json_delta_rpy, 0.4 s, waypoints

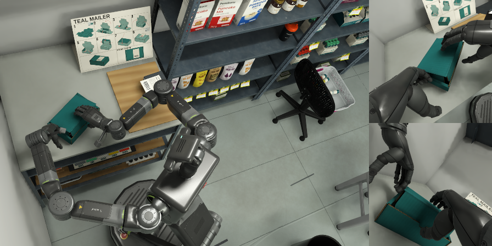R 551 -26 960, 49 0 -87, 87 0 49, 72, tips 14 6 124, 20 94 125, 4 93 125, -12 90 122, -27 92 108. L 576 114 948, -36 -13 -92, -74 64 20, 69, tips 15 -3 124, 21 -84 125, 4 -91 126, -13 -91 122, -27 -91 108. Base. Camera 29 537 2620, 6 -46 -88, -82 -53 22

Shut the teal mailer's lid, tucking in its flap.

{"right": {"position": {"x": -15.5, "y": -0.6, "z": -9.2}, "rotation": {"roll": 0.1, "pitch": 5.1, "yaw": 0.6}, "grip": 0.77, "thumb": {"thumb_x": 0.0, "thumb_y": -3.5, "thumb_z": -0.2}, "index": {"index_x": 1.0, "index_y": -2.8, "index_z": 0.1}, "middle": {"middle_x": -0.4, "middle_y": -1.2, "middle_z": 0.2}, "ring": {"ring_x": 0.0, "ring_y": 0.9, "ring_z": -0.1}, "little": {"little_x": 0.0, "little_y": 1.4, "little_z": 0.1}}, "left": {"position": {"x": -3.6, "y": 1.0, "z": -5.5}, "rotation": {"roll": 0.6, "pitch": 0.9, "yaw": -0.3}, "grip": 0.73, "thumb": {"thumb_x": 0.2, "thumb_y": 0.2, "thumb_z": -0.1}, "index": {"index_x": -0.1, "index_y": -3.1, "index_z": 0.6}, "ring": {"ring_x": 0.0, "ring_y": 0.7, "ring_z": -0.1}, "little": {"little_x": -0.3, "little_y": -1.4, "little_z": -0.1}}, "base": {"forward": 0.0, "left": -0.1, "turn_left": 0.0}}
